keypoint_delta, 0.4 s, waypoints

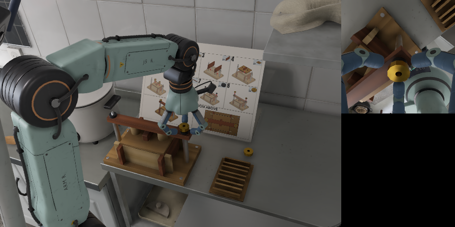R -15 622 696, -1 100 1, -11 1 -99, 43, tips 0 -30 133, 26 13 132, -25 16 132. Base. Camera 774, -5 63 78, 100 9 0

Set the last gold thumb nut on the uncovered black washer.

R502474499501499503507501502t500500500i499501500m500499500 B500500500
